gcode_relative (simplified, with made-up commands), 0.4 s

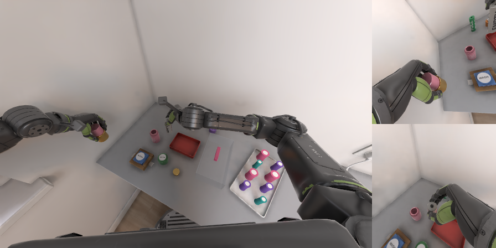R 490 57 210, 14 57 -81, 97 -25 -1, 22, tips 15 28 124, 24 65 125, 6 66 125, -10 43 56, -22 42 51. L 434 348 209, 1 0 -100, -99 17 -1, 39, tips 16 -19 124, 21 -73 125, 5 -73 125, -13 -67 121, -27 -69 109. Base. Head -3 50. Camera 100 -2 639, 65 -4 -76, -6 -100 0

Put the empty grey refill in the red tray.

T1 G91 G1 X-24.7 Y-67.2 Z-35.7 A0.1 B0.3 C-5.2 S7.0
T1 M100 (thumb) 0.1 1.1 -0.1
T2 G91 G1 X0.0 Y0.0 Z0.0 A0.0 B0.0 C0.0 S24.5
